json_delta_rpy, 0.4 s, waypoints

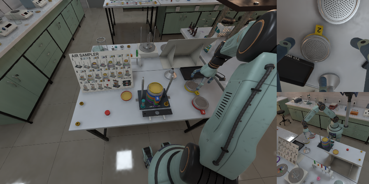R 402 -336 127, 1 1 -100, 20 98 1, 119, tips 0 -68 147, 58 34 147, -58 34 147. Base. Head -12 56. Camera 43 195 679, 55 -12 -83, -21 -98 0

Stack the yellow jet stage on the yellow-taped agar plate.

{"arm": {"position": {"x": 1.7, "y": -27.4, "z": -39.2}, "rotation": {"roll": -0.6, "pitch": -0.4, "yaw": 1.5}, "grip": 0.84, "thumb": {"thumb_x": 0.0, "thumb_y": -0.5, "thumb_z": -0.1}, "index": {"index_x": 0.5, "index_y": 0.5, "index_z": -0.1}, "middle": {"middle_x": -0.6, "middle_y": 0.5, "middle_z": -0.1}}, "base": {"forward": -0.3, "left": 0.1, "turn_left": 0.0}}
